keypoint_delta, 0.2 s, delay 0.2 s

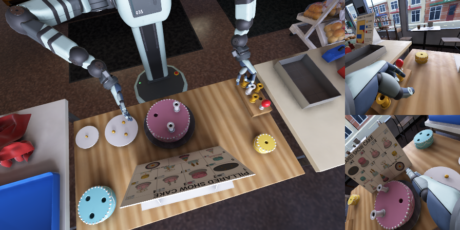R -181 592 323, 94 31 -10, -27 58 -77, 23, tips 46 87 63, 22 120 81, 4 126 89, -15 122 82. L 308 668 447, -29 75 -60, -90 0 43, 20, tips 13 -17 105, 13 -62 105, 6 -37 62, -8 -34 55. Base. Camera 799, -5 91 40, 100 5 0

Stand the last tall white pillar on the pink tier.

R500500500502497504499503497t500500500i500500500m500502497r500499501 L558507541517501488512501499t500500500m500500500r500500500 B500500500
